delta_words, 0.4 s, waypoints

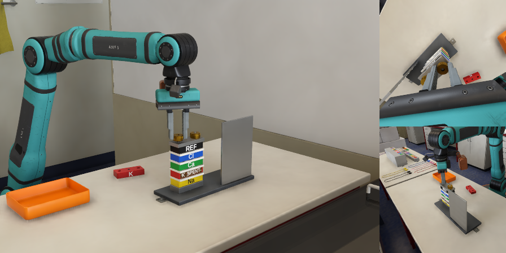R -32 347 1255, 0 100 0, -98 0 -19, 26. Camera 521, 0 25 97, 100 0 0

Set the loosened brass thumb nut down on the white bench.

R up 4 ccw 29 close 26
